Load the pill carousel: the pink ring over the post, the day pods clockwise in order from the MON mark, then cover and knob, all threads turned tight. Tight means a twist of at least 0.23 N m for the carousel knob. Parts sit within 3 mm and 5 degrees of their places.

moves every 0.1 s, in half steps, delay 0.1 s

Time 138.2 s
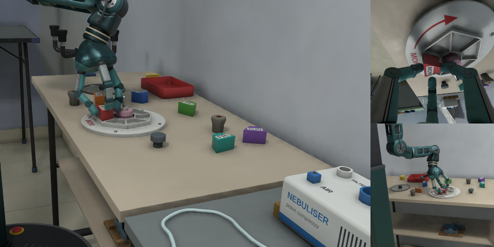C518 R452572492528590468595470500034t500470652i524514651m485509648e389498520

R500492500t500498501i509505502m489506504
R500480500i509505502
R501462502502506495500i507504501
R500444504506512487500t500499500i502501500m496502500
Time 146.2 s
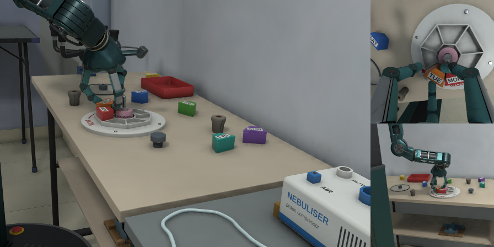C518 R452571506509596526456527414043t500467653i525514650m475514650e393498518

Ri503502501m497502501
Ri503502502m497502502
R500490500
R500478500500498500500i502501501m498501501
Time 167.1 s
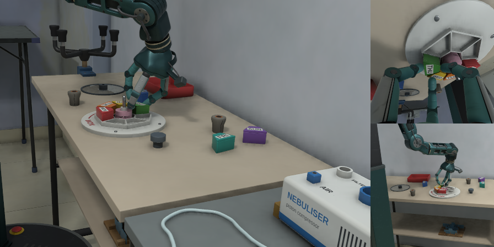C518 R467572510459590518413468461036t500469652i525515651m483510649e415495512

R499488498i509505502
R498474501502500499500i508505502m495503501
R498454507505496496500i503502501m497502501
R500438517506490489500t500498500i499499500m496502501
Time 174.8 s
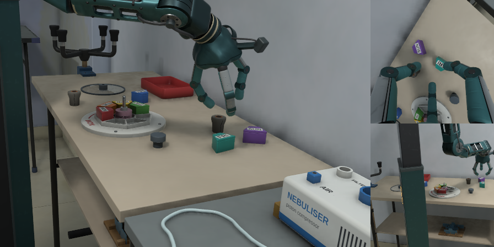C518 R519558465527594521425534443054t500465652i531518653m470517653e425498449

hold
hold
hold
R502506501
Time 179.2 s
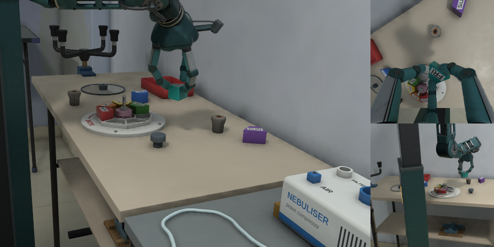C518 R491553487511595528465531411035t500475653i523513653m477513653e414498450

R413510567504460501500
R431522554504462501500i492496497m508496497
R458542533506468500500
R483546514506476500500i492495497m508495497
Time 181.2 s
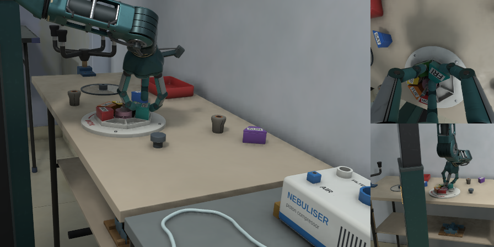C518 R472571501498594534499534406034t500475653i522513653m478513653e414498450

Ri488493495m512493495
R500500500
Rm512493495
hold
Rt500495500i493496495m507496495
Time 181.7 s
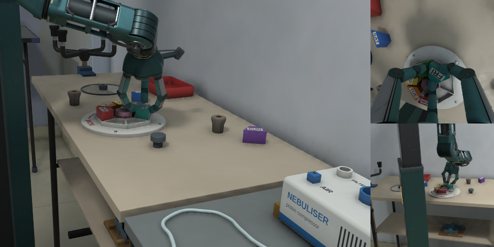C518 R472572501498594534499534406034t500475653i522513653m478513653e414498450

R500502500t500491500i497498496m503498496
Ri498499496m502499496
Ri499499497m501499498
Ri499500498m500500499
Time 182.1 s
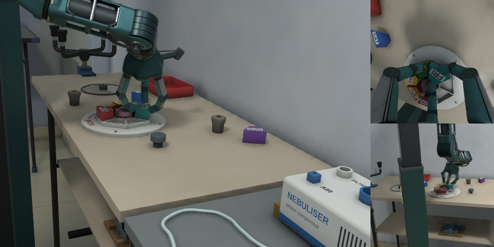C518 R472572501498594534499534406041t500467653i523514650m477513650e414498450

Ri500500499m499500500
Ri501501500m499501500
Ri502501501m498501501
R500494500i502501502m498501501
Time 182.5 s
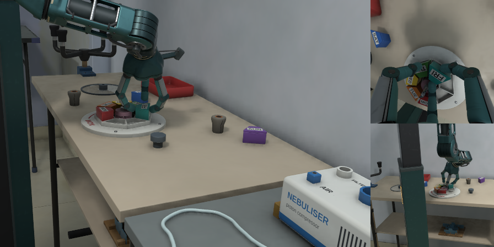C518 R472572501498594534499534406043t500467653i524514650m475514650e414498450

R500484500i503502502m497502502
R497466503500496497500i503502502m497502502
R498446509499488492500
R498442527498474485500t500498500i503502501m497502501
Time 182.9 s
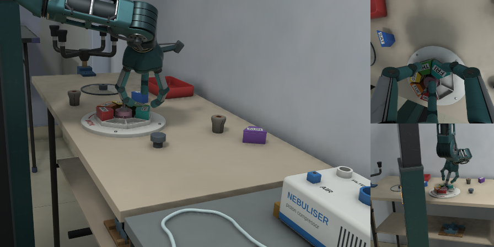C518 R472565502500594534504534406049t500467653i528516652m472516653e412498449

R495456554495458475500
R494474583492448469500m498501500
R493488603489442467500
R492498610488442468500
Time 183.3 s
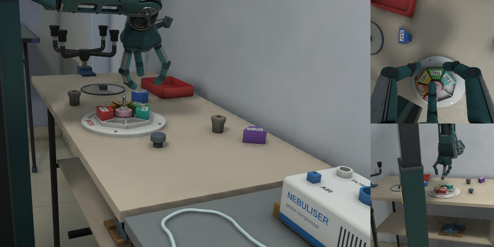C518 R471558515507595530538526411053t500465653i530517653m470517653e415498450

R491500614488440468500
R491502611485440468500
R491502608484442470500
R492512591484446473500
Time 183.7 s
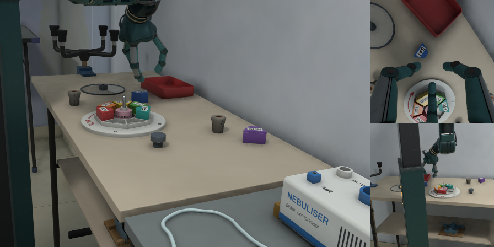C518 R469559542519595525580499440053t500465653i530517653m470517653e430496467

R493524563484452476500
R497528534489464482500
R499522513494480492500
R500514500497492497500
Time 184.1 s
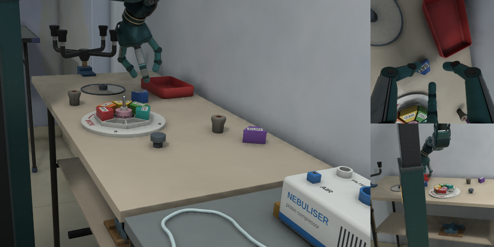C518 R469564551526594522592483464053t500465653i530517653m470517653e435491479

hold
hold
hold
R501506498
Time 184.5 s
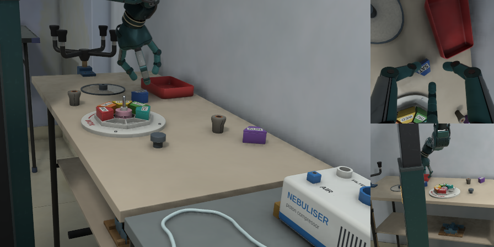C518 R469565551526594522592483465053t500465653i530517653m470517653e435491479

R501514498
R501524498
R500532497500498500500
R498534499
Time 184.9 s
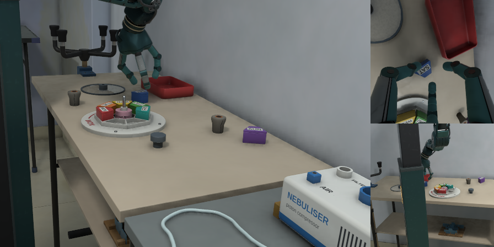C518 R469569551526594522592483465053t500465653i530517653m470517653e435491480

R500530500t500503500i497499500m503498500
R500522500t500509500i495497500m505497500
R500514500t500508500
R500506500i495497500m505497500
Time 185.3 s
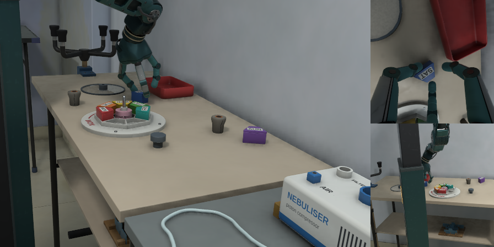C518 R469575551526594522592483466045t500470653i527516653m473516653e437490482

Rt500504500i495497500m505497500
Rt500503499i497498499m503498499
Rt500507498i493496497m508496497
Rt500511496i489494495m513493494
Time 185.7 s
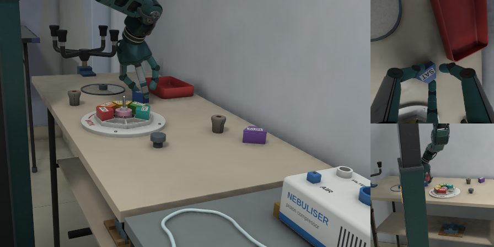C518 R469575551526594522592483466037t500474653i522513652m476514653e437489482

Rt500511496i489494495m514492494
Rt500512495i491495496m515491493
Ri496498498m514492494
Rt500511496i499500500m513492495
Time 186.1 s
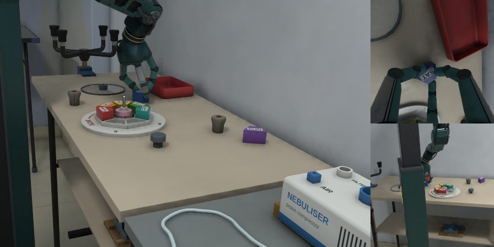C518 R469575551526594522592483466026t500475652i511506647m477513652e437489482

Rt500509497i502501501m512493495
R500498500t500508497i503502502m511494496
R500488500
R500476500501498498500t500507498i503502502m510495497
R500458500500492497500
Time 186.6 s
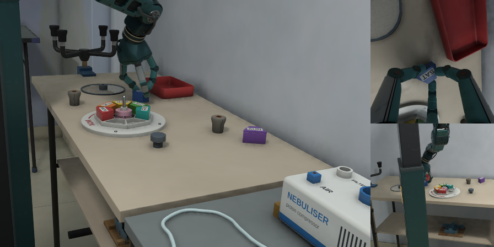C518 R469574551526594522592483466028t500475652i513507648m477513652e437490482

R500442497498482496500m509495497
R500436500497464492500t500506498i502501501m508496497
R501440498493450486500t500505498i503502501m506497497
R501448493492442482500t500504498i504503501m505498498
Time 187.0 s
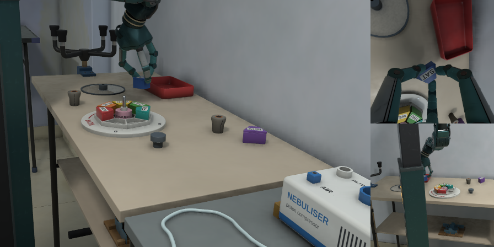C518 R469561551526593526596478485030t500475653i515509650m477513653e435491479

R500458482493438481500t500503499i504502502
R497476463493436481500t500505499i501501501m507497498
R496490449491438479500t500508497i496498498m511494496
R497498442491440477500t500511496i492496496m513493495
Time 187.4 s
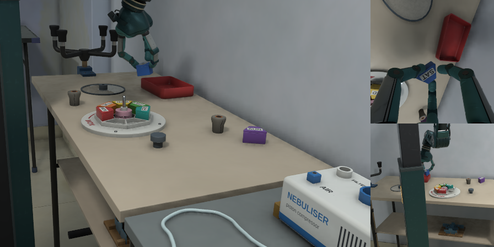C518 R469554547525591532590466525033t500474653i519511651m476514653e434492477

R499500441493440475500t500509496i495497497m511494495
R499500441493440475500t500508497i499499499m510495496
R499500441490440475500t500507498i502501502m509495497
R497500439488440477500m509496497
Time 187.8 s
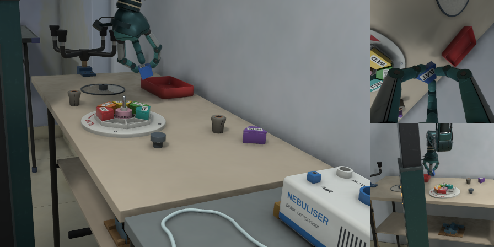C518 R468553532525588540558453567028t500475652i513508648m477514652e426496465

R497502439484438478500i502501501m509495497
R499500441482438481500t500506497m508496497
R500500442478440486500t500505498i503502501m506497498
R500500442474442490500t500504498i504502501m505498498
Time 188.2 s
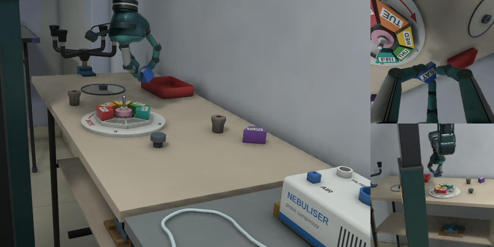C518 R468553521521589541519456588030t500475653i515509650m476514653e422498459

R499500443471442493500i502501501m507497498
R499500443469442499500t500507497i498499499m510495496
R499500443468442504500t500509497i494497498m513494495
R497500442468442509500t500511496i493496497m514493494
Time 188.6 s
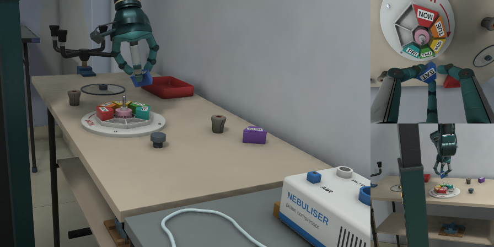C518 R468553506507596526472477593031t500475652i517510650m476514652e419498455

R499500443471442512500m514493494
R499502446474440515500t500509497i498499499m513494495
R499506452474440517500t500508497i500500499m511495496
R500518466477442520500i501501500m510495496
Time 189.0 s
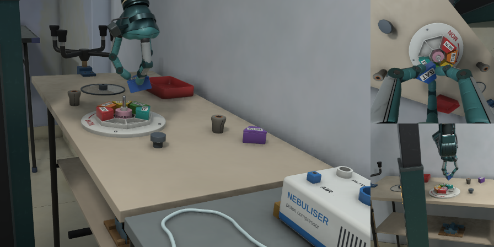C518 R467554495493599507439490579028t500475652i513508649m477513652e419498454

R500528482480442523500t500507498i502501501m509496497
R501536493485448524500m509496497
R503536500487458521500t500508497i500500501m510495496
R502526501493474515500m510496497
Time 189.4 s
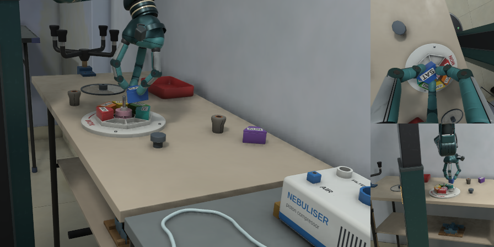C518 R467559489478597486414487549029t500475653i515508649m477513652e421498456

R499516502496486507500t500507497i501500500m509496497
R500508500t500505498i502501500m508497498
Rt500504499i503502501m507498498
Rm507498498
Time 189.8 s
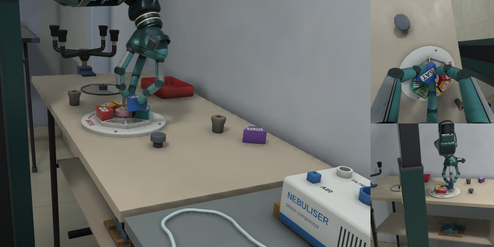C518 R467563489473594479409482537030t500475652i516509650m476514653e423498459

Rt500506498i501500500m509496497
Rm509496497
R498506499m508497498
R498514499500498500500m508497497
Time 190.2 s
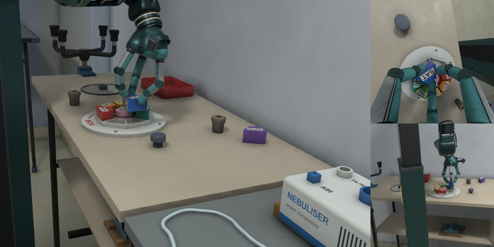C518 R467563489473594479409483537031t500475653i517510650m476514653e423498459

R500522500502496501500m508497497
R502528501502494501500t500505498m508497497
R500528500t500506498m508497497
R500522500500498500500m509497497
